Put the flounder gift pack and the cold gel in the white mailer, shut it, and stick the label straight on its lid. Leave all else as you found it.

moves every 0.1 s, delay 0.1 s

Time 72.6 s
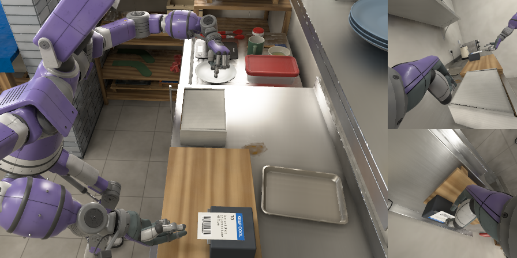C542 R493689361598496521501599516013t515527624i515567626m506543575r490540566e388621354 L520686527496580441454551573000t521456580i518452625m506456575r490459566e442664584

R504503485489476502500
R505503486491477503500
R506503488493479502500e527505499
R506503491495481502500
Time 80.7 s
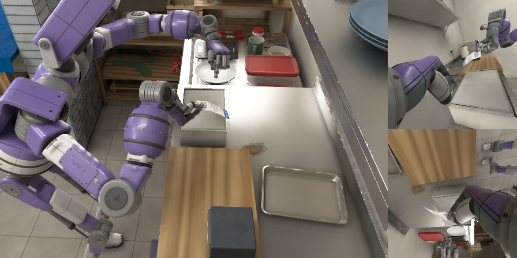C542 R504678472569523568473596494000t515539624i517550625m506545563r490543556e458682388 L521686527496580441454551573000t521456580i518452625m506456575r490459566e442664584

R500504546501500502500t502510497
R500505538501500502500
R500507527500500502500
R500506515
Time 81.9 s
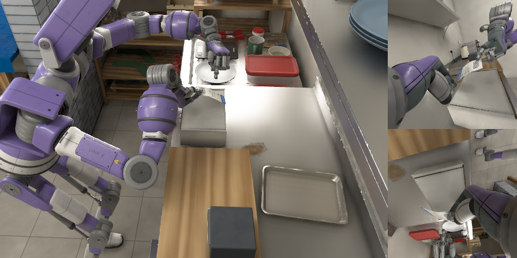C542 R503683493569525568462593504000t515539624i517550625m506545563r490543556e463686403 L520686524496580441454551573000t521456580i518452625m506456575r490459566e442664584

R500508502513506514500 L498503483e501507498
R500509501512506515500 L498503483
R499509501509504516500 L498503482
R498507501505502518500 L498504482
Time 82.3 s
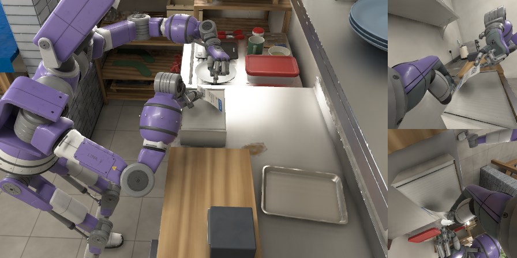C542 R503687493569529566444579524000t515539624i517550625m506545563r490543556e460693403 L519688516496580441454551573000t521456580i518452625m506456575r490459566e443667583

R497507501502500520500 L498505483
R496507500500500520500 L499506483
R496507500500500520500 L499508484
R497507500501500520500 L499510484
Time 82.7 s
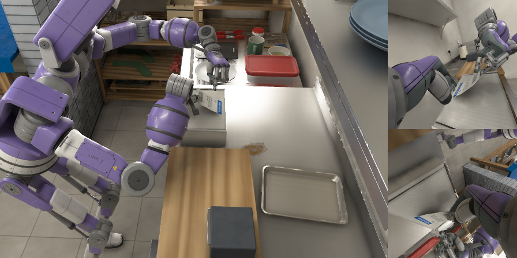C542 R501690493559546567424559526000t515539624i517550625m506545563r490543556e461692407 L519690509495580441454551573000t521456580i518452625m506456575r490459566e444668582

R499508500501500520500 L499510485
R500509500501500520500 L499509486
R501509500501500518500e504496506 L499508488e503500497
R502508500500500516500e504492501 L500507491
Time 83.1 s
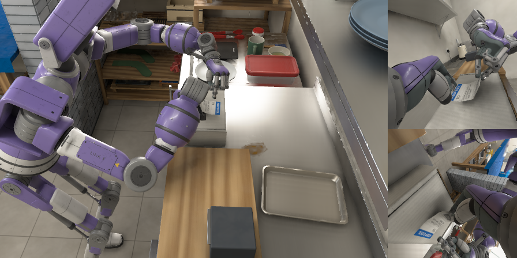C542 R500695494542560568410533527000t515539624i517550625m506545563r490543556e462691410 L518694502495580441454551573000t521456580i518452625m506456575r490459566e446670580

R502505500500500510500e504493500 L500509493
Re501497499 L500515495
L499516497
R500499500500500500500 L500513499
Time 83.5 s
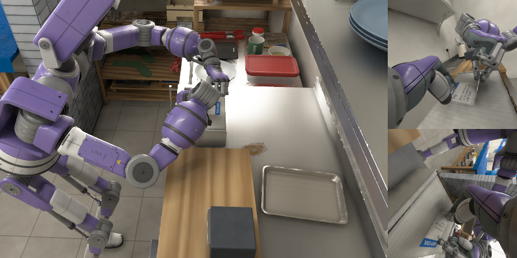C542 R500697494535565568406522527000t515539624i517550625m506545563r490543556e463689410 L518699500495580441454551573000t521456580i518452625m506456575r490459566e446672579

L500508500
R500500500
L497499499
L493493498
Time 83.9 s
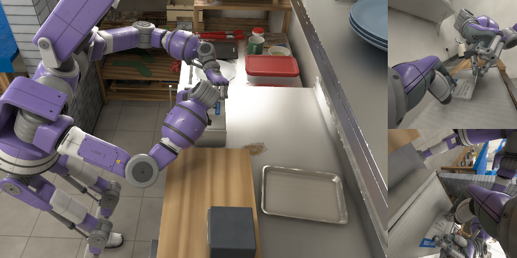C542 R500696494534565568406522527000t515539624i517550625m506545563r490543556e463689410 L518701500496580440454551572000t521456580i518452625m506456575r490459566e446672579

L487490496i499501500
Rt503510496 L481494496
L482501497
L487506498i500499500
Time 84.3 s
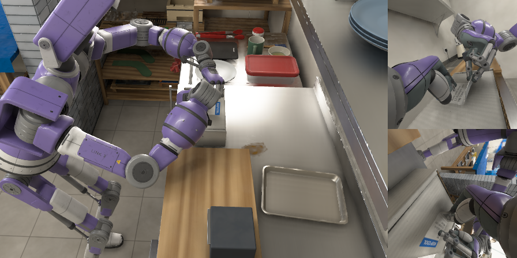C542 R500696494534565568406522527000t516539624i517550625m506545563r490543556e463689410 L511699498496580441454551573000t521456580i517454624m506456575r490459566e442671583

L494508498
L498509499
L500506500i500498501
hold
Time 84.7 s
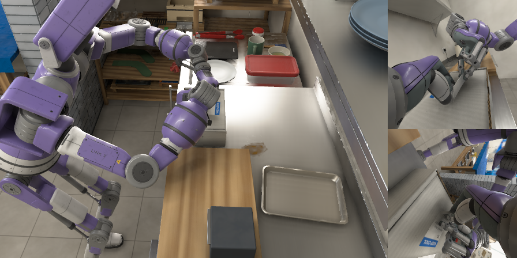C542 R500697494534565568406522527000t516539624i517550625m506545563r490543556e463689410 L509701497496580440454551572000t521456580i518454624m506456575r490459566e441672583

L500504500i499498501
Li499498501
Rt501503499i500498500
Rt501497499i500499500 Li499498501
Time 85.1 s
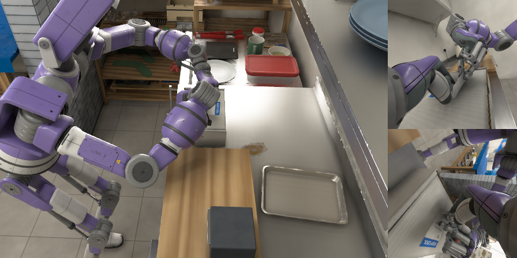C542 R500697494534565568406522527000t516538624i517550625m506545563r490543556e463689410 L509701497496580440454552572000t521456580i517453624m506456575r490459566e441672583

Rt502498499i500499500
Rt502498499 Li499497501
Rt501496499 Li499498501
Rt501495500
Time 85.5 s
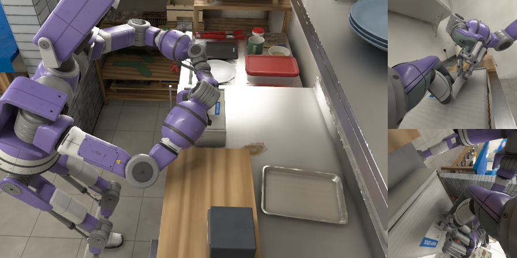C542 R500697494534565568406522527000t518535623i517549625m506545563r490543556e463689410 L509701497496580440454552572000t521456580i517452624m506456575r490459566e441672583

Rt499492501i500501500
Rt498494501i500501500
Li500499500
Rt498499500
